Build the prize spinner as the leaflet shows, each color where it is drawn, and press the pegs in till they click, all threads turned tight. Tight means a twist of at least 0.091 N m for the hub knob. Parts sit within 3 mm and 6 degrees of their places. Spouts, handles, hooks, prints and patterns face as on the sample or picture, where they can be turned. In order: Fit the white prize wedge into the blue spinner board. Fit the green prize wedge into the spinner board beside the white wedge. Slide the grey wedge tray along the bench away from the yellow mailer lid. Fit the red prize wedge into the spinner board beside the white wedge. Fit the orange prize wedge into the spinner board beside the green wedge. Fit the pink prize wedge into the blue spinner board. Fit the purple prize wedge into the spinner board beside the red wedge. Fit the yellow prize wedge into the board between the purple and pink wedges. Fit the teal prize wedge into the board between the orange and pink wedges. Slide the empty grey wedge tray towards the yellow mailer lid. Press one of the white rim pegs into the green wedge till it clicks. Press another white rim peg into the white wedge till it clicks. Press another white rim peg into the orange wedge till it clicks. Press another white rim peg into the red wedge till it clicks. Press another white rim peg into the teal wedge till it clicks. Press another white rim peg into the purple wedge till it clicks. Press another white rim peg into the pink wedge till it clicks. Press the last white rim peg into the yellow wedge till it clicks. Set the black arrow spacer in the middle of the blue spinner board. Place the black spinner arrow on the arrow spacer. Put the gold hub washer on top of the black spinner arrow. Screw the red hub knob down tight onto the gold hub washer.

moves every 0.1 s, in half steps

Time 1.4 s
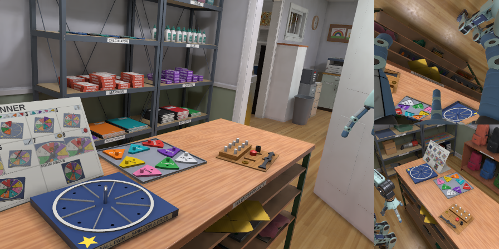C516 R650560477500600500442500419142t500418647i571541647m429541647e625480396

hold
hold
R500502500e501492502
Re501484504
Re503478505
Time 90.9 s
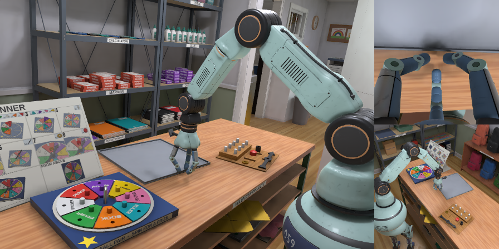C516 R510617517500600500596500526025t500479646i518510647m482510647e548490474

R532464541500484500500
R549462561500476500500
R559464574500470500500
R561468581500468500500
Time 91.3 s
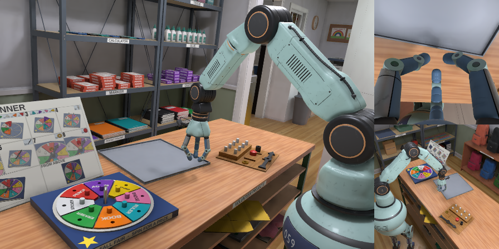C516 R521609530500600500590500544025t500479646i518510647m482510647e555487478

R563472582500468500500
R565478582500468500500
R566482585500468500500
R565488582501470498500
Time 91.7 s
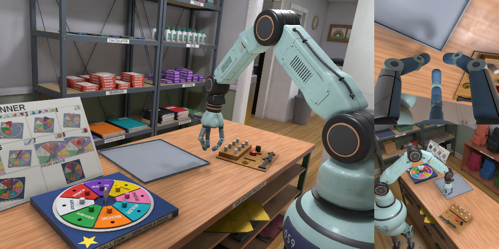C516 R535604548500600499577501564025t500479646i518510647m482510647e563488486

R566490585502468499500
R566496585502468501500
R566500585500468500500
R557508574501472498500
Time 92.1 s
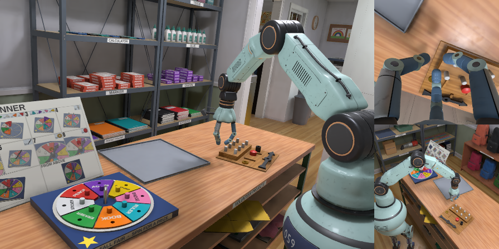C516 R549604566500600499559501580025t500479646i518510647m482510647e571494496

R549514561502478499500
R530514538502486501500
R515514521500492500500
R506508508
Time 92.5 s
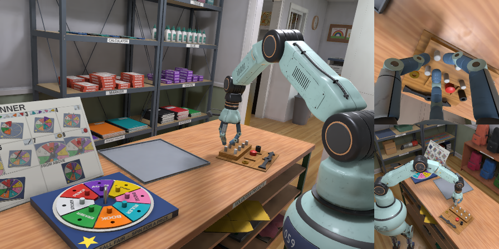C516 R555607574500600499551501586025t500479646i518510647m482510647e575500502

hold
R500500500502500501500
hold
hold
R498502499
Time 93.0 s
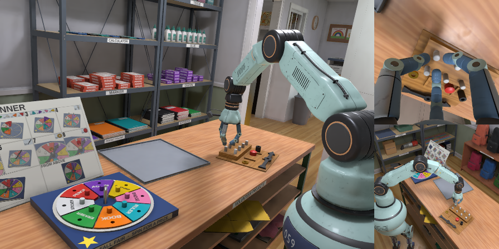C516 R555607574500600500551500586025t500479646i518510647m482510647e575500502

R501508498
R501514498
R500518500
R500520500
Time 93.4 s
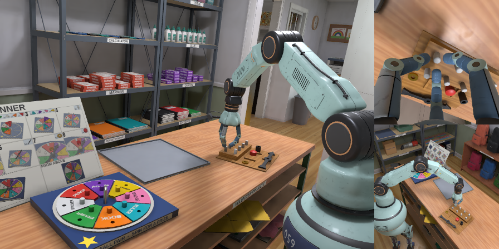C516 R555609574500600500551500586025t500479646i518510647m482510647e575501503

R500520500t500504500i496497500m504498500
R500516500
R500510500t500504500i495497500m504498500
Rt500504500i495497500m505498500
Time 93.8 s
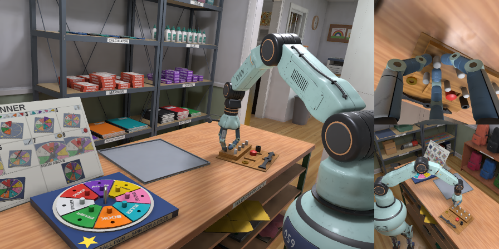C516 R555613574500600500551500586017t500483646i514508647m485508647e574503504

Rt500504500i495497500m504498500
Rt500504500i495497500m504497500
Rt500504500i499500499m501499499
Rt500501500i497499499m503499499
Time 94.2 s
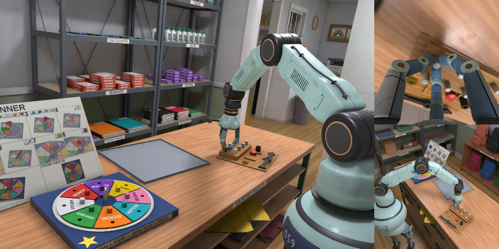C516 R555613574500600500551500586011t500486647i511506648m487507647e574503504

Rt500506497i490495494m510495495
Rt500511494i483490490m517491490
R500494500t500514492i479488486m520488487
R500486500i480489487m519489487
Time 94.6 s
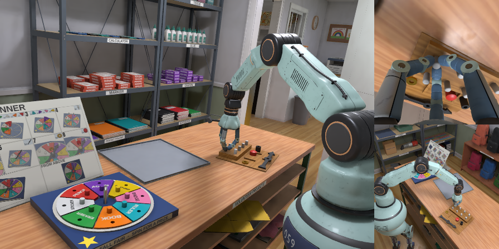C516 R555612574500600500551500586008t500488646i510505647m489506646e574503504

R500474500
R499466498
R491464487m519490488
R479464473
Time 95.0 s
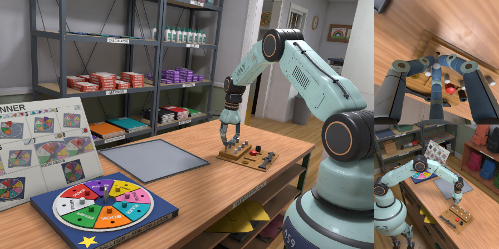C516 R554606573500600500551500586008t500488646i510505647m489506646e575499501

R463472449
R448478430498498499500
R439482417
R438486415500498500500
